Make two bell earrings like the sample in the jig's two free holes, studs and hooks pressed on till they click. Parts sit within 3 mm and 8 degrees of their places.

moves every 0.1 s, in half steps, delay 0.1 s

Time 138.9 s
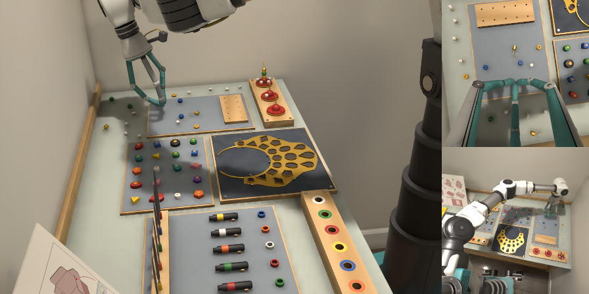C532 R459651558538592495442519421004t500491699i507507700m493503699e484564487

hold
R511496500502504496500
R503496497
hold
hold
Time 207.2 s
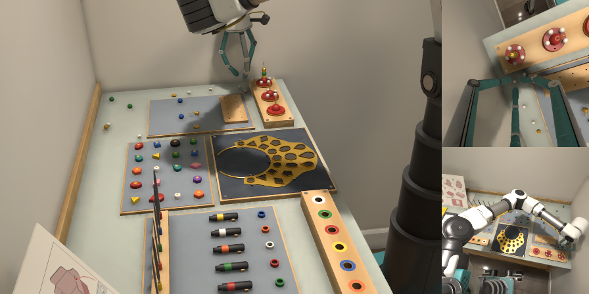C532 R511652600503599510432509427022t500483700i515509699m485509700e492572503

hold
hold
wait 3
R503498499
R500498500
hold
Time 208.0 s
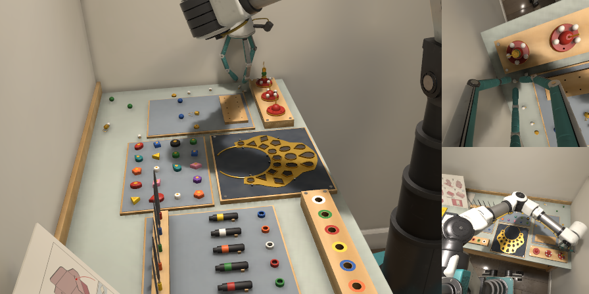C532 R511655600501599511434509426022t500483700i515509699m485509700e492574503

hold
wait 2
R502504505
R501512509
R501522513
R499528513
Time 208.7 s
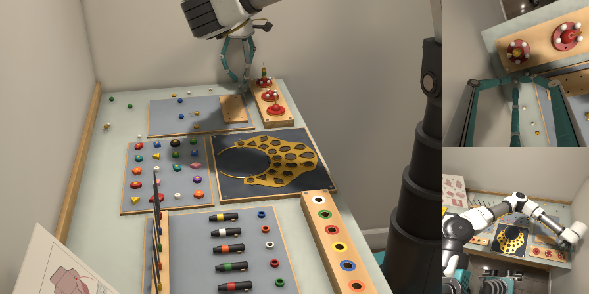C532 R511657601501599510434509426022t500483700i515509699m485509700e493574504

R501526509
R502522505
R502514501
hold
hold
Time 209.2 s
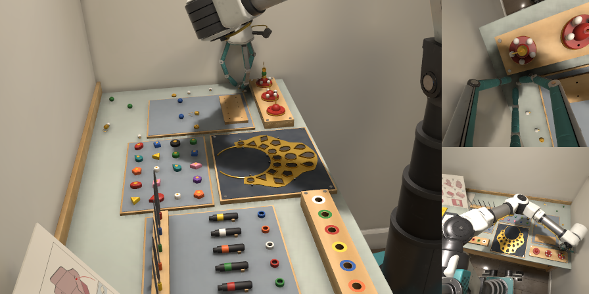C532 R510661603501599510434509426022t500483700i515509699m485509700e495576505

hold
hold
Rt500502501i498499501m502499501
hold
Rt500503500m503498500
Rt500504500i497498500m504498500
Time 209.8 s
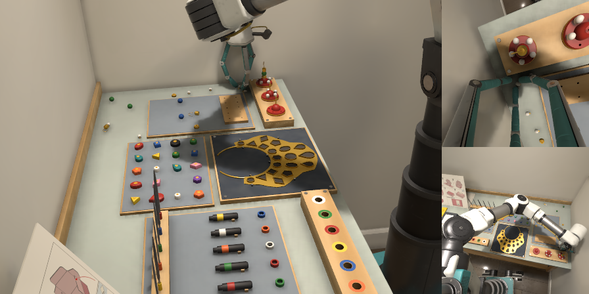C532 R510661603501599510434509426017t500485700i513507700m487507700e495576505

Rt500504500i496498500m504498500
Rt500504499m504498499
Rt500504499i496498499m503498499
Ri495497499m504497499
Rt500501500i494497498m505497498
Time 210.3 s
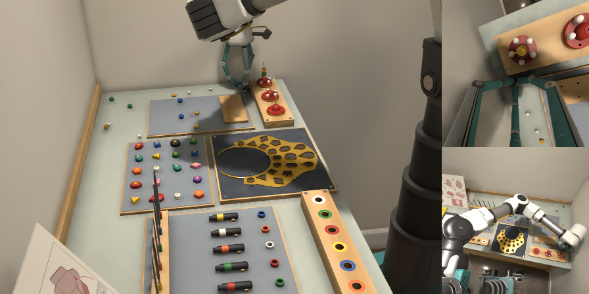C532 R510661603501599510434509426007t500491699i510505700m490505700e495576505

Ri494498498m506498498
Ri494500498m506500498
Rm507501498
Ri493501498
hold
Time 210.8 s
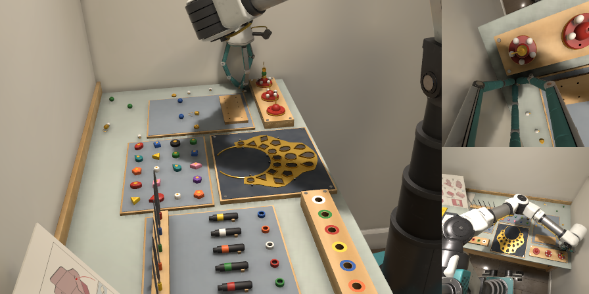C532 R510661603501599510434509426006t500491699i509505700m491505700e495576505

R501486498501502498500
R502466496500506494500
R501452487500514485500
R501450470499526471500
R500460457500536459500e474478463
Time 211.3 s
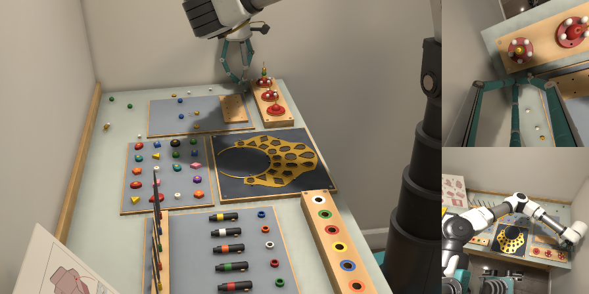C532 R511655600512599510428515432007t500491699i509505700m491505700e492573503

R500468448501542449500e477484460
R502478447506544444500e483492467
R504482448509544441500e489498474
R502488447513544441500e496506483
R503490450518542440500e504516495
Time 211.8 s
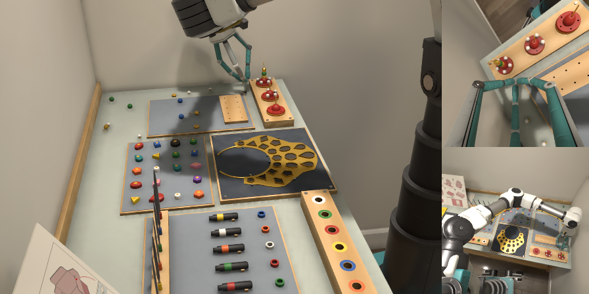C532 R513651590547588505423544454007t500491699i509505700m491505700e489571496

R503492450521540439500e512522507
R506494448522538440500e514516519
R510496448527536440500e519518527
R514498445529532440500e521516534
R520502446529528445500e523520538
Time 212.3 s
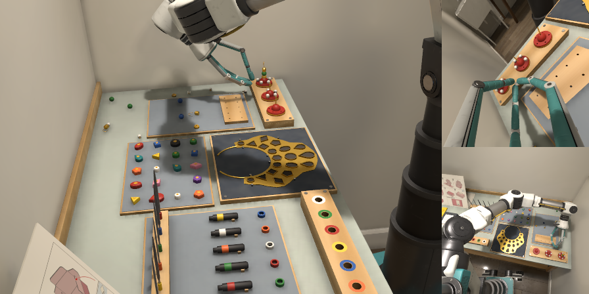C532 R516649580580560500440578483007t500491699i509505700m491505700e491574498

R527504450527522450500e525520538
R532508463522516462500e528522533
R538514477515510474500e524520525
R536514487e517518516
hold
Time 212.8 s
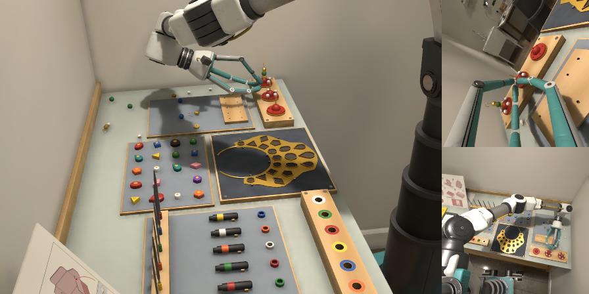C532 R523650572593538497462593501007t500491699i509505700m491505700e495578502

hold
hold
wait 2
R504500500
R506502500
R506506500
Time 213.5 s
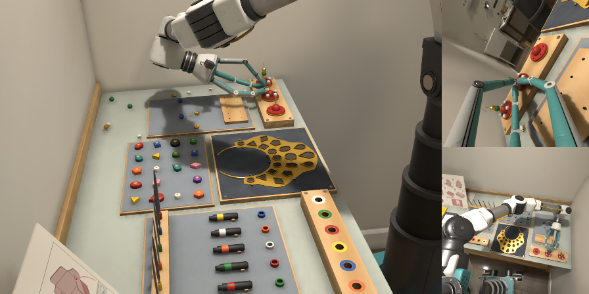C532 R524651573593537497463593501007t500491699i509505700m491505700e495579503

R506506500
R506508500
R506508500
R505508498
R503506497
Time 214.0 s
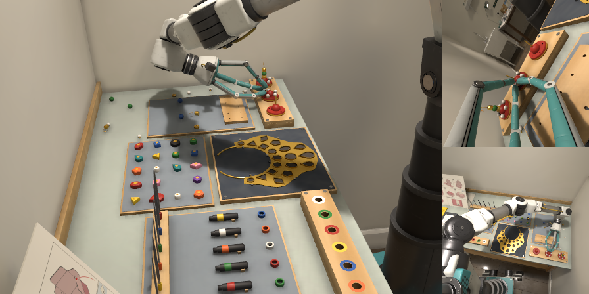C532 R525653573593537497463593501007t500491699i509505700m491505700e497580504

R503504497
hold
hold
R503500497
hold
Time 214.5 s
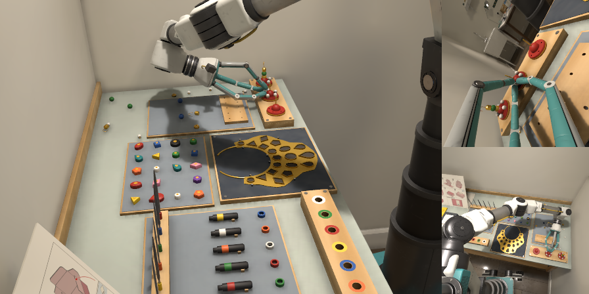C532 R525654573593537497463593501006t500491699i509504700m491504699e497580505

hold
Ri497501499m503501499
Ri500500501m500501500
R503498497t500499500i501501500m499501500
R503494497t500498500i501501500m499501500
R499490497t500497500i502502500m498502500
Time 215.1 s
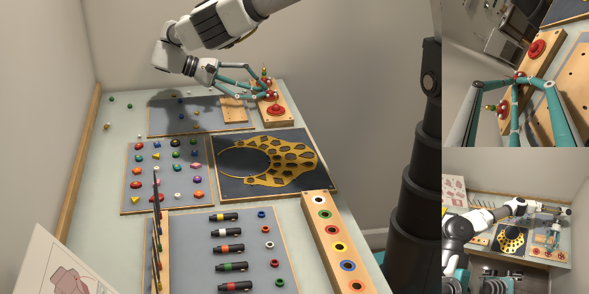C532 R525654573593537497463593501008t500490700i510504700m490504699e497580505

R494488498t500497500i502502500m498502500
R483486500t500494500i505503500m496503500
R477486499i504503500m497503500
R481488499
hold
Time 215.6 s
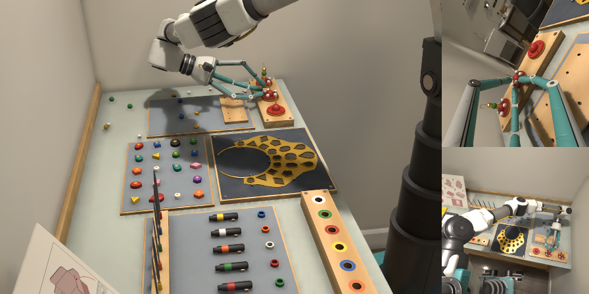C532 R521652573593538497462593501021t500483700i515508700m485508699e497579507

hold
hold
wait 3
R506496496
hold
hold
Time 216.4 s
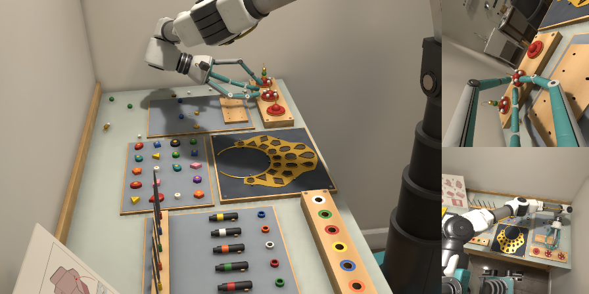C532 R521652573593538497462593501021t500483700i515508700m485508699e497579507

hold
hold
R516498498
R527502498
R529506497
R523506496
